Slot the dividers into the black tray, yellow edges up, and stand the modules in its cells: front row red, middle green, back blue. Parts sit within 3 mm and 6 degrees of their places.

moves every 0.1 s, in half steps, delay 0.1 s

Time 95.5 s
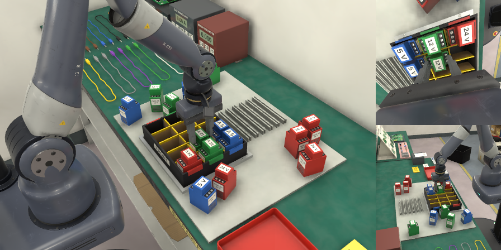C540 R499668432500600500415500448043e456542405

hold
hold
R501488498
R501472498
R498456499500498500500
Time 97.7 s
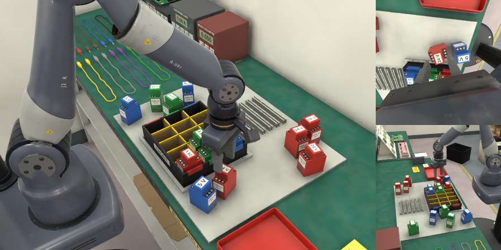C540 R512661400501600501440501420043e456539389

R497518497
R498528499
R500532500
R500528500
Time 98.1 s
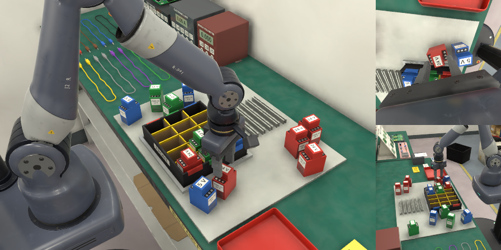C540 R512667400501600501440501420043e461541390

R498518499
R498508499
hold
hold
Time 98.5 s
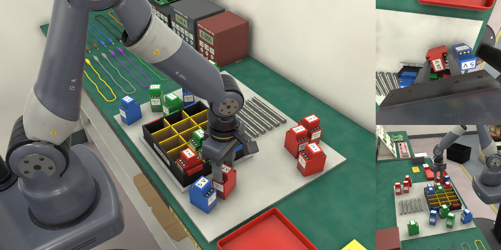C540 R512669400501600501440501420043e463542390

R498498499500500500460
R498498499500500500460
R501500498500500500460
R501500498500500500467
hold
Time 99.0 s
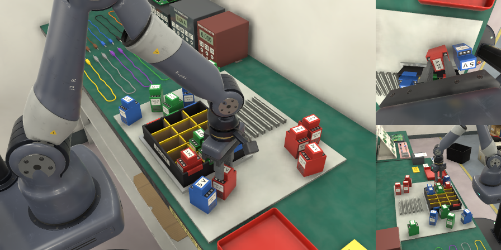C540 R512669400500600501440501420027e462542390

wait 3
R498488499
R498472499
R498446499500502500500
R497424503500504500500
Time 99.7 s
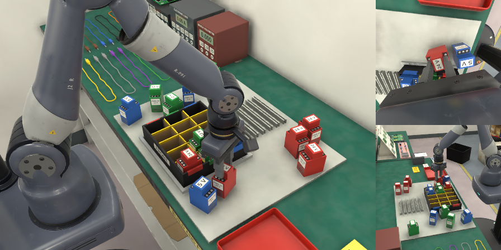C540 R512665400500600501440501420027e458540389

R483410514500510500500
R466408529500516500500
R443434547500520500500
R426462560501524503500
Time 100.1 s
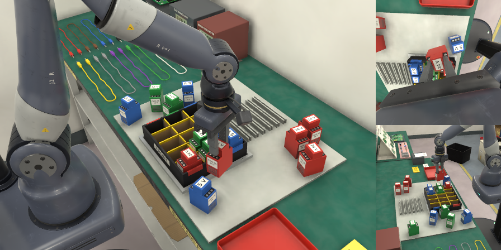C540 R506646405501600500433501426027e440533388

R420484567501528503500
R423496564500528500500
R438504550500524500500
R455506536502520501500
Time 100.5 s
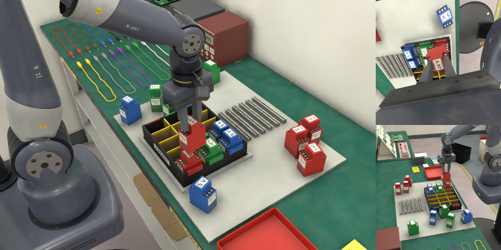C540 R491643418501600500421501439027e432532388

R474508521502514501500
R486508510502508501500
R494506505
hold
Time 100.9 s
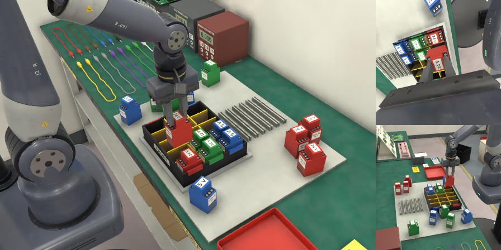C540 R484645423500600501414501448027e430532389

hold
hold
hold
R501510498497500501500
R500524500
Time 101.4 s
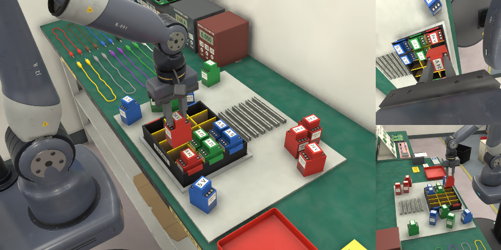C540 R484646423500600501415500448027e431532389

R502544501
R500558500
R501566498
R499566497
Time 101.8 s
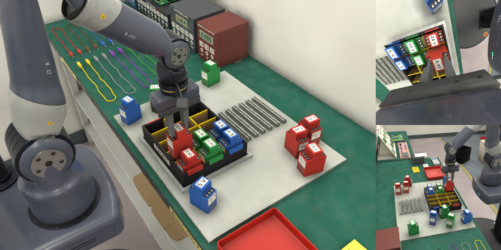C540 R485658424500600500415500448027e440534395

R500552500
R500538500
R501524498
R499512497500500500516
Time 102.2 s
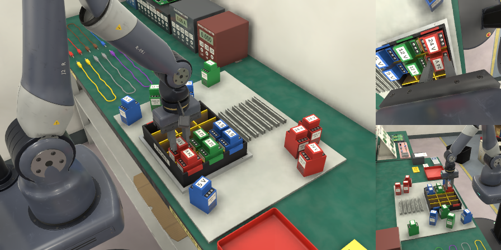C540 R485667424500600500415500448027e446537399

R498506499
hold
hold
R501498498
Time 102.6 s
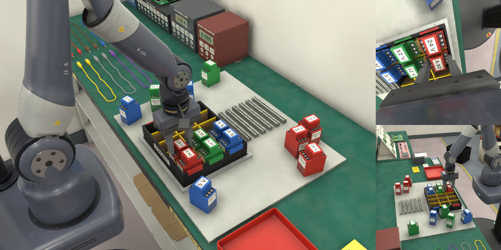C540 R485668424500600500415500448043e448538400

hold
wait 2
R500484500
R501466498500502500500
R499450496500514500500
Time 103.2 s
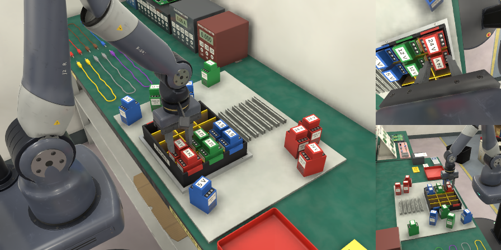C540 R485665424500600500414500449043e445536398

R501444492500528500500
R512460468500546500500
R523482442500560500500
R530496426500564500500
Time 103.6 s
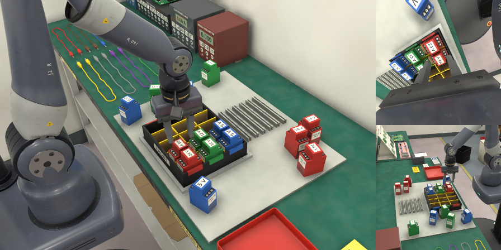C540 R487656417500600501402500479043e439533392

R532500420500566500500
R533502416500566500500
R532504420498564499500
R529512429498564499500
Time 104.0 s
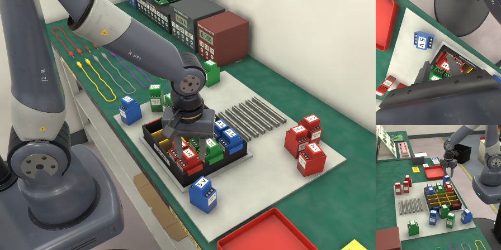C540 R494657399500600501404499529043e441534387

R523518440498562499500
R515518461498550499500
R508516482498536499500
R504510495498518499500
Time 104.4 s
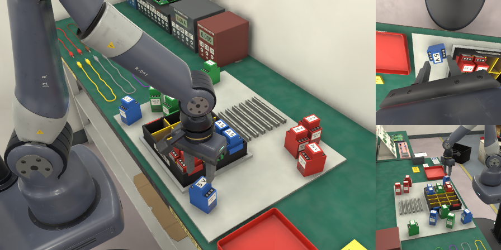C540 R498660390500600501422499563043e447535384

R501502498500506500500
hold
hold
hold
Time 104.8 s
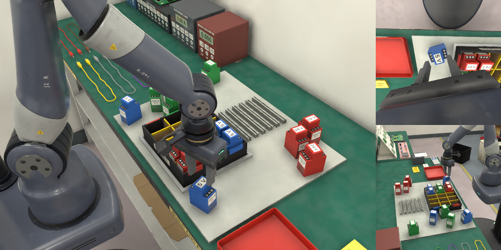C540 R498661390500600501424499565043e447535384

R500508500
R500518500501500498500
R500528500
R498534499
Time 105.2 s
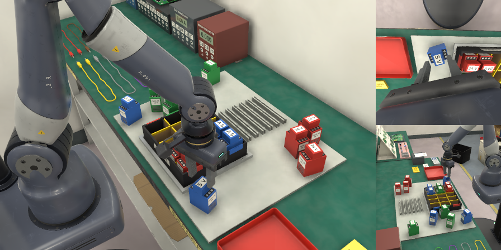C540 R498664390501600501424500565043e450536385

R498530499
R498518499
R500506500
hold
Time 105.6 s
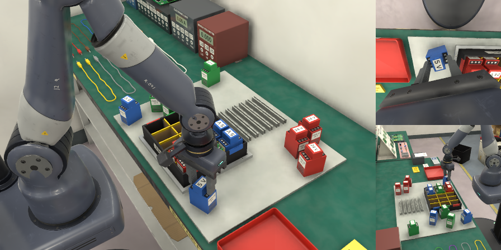C540 R498669390501600501424500565043e454538385

R500500500500500500460
R500500500500500500460
R500500500500500500461
hold
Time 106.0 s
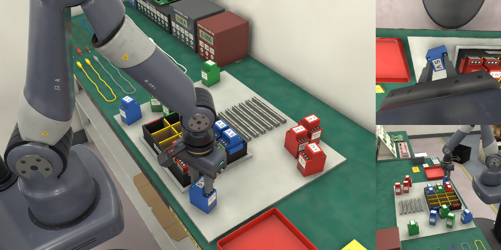C540 R498669390501600501424500565028e455538385

hold
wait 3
R498486499
R498468499
R500440500498496499500
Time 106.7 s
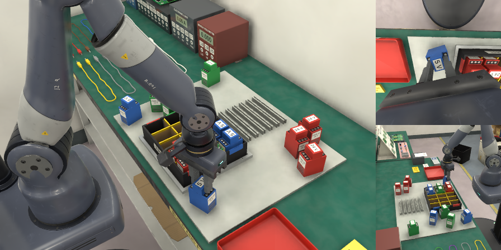C540 R498667390501600501424500565027e451537385

R500418500500490500500
R501410509500478500500
R503416524500468500500
R506438559500456500500
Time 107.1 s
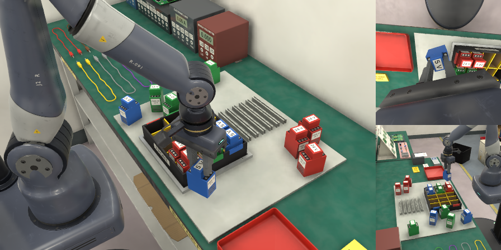C540 R498650392501600501417500555027e436532384

R511466592500448500500
R515486610500444500500
R516496614502442501500
R515500618502440501500
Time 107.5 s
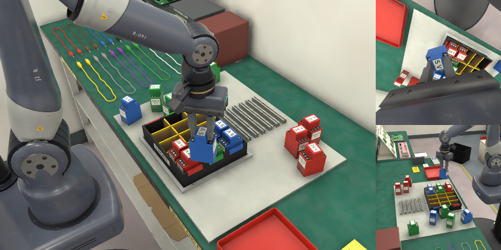C540 R501642412501600500402501519027e438533390

R515502618500440500500
R516502614500440500500
R514502607502442501500
R512506588502452501500
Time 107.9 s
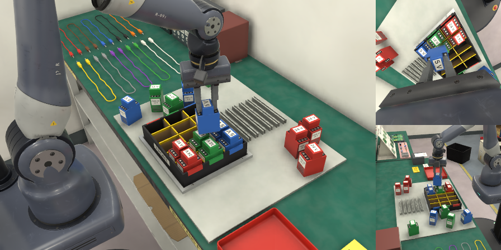C540 R504643437501600500404501473027e446537401

R507508563502462501500
R505508537503474499500
R502508520503484499500
hold
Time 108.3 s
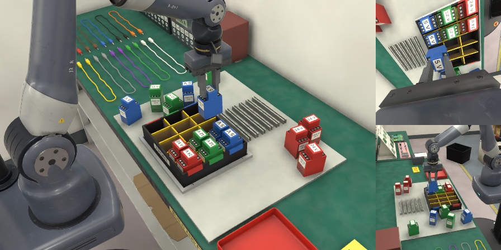C540 R506644450501600501414501450027e450540406

R500500500500498500500
hold
hold
hold
R501510498499500502500
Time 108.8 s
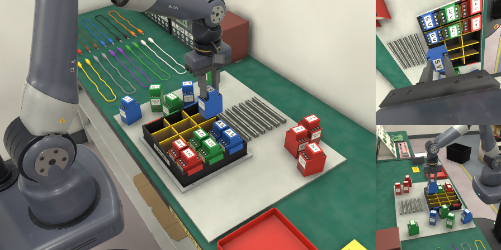C540 R506645450501600501415501448027e450540406

R501524498
R501542498499500502500
R501558498
R501568498
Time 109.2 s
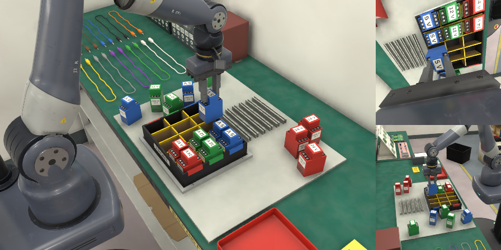C540 R506652450499600500415499448027e455543410

R499564497
R499550497
R499538497
R499524497
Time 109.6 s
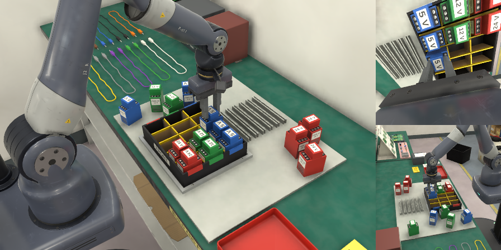C540 R506664450499600500415499448027e459546413

R501514498500500500516
hold
hold
hold
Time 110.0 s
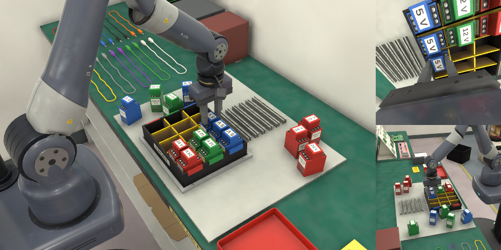C540 R506668450499600500415499448042e461548415

hold
hold
R498486499
R498472499
R498460499
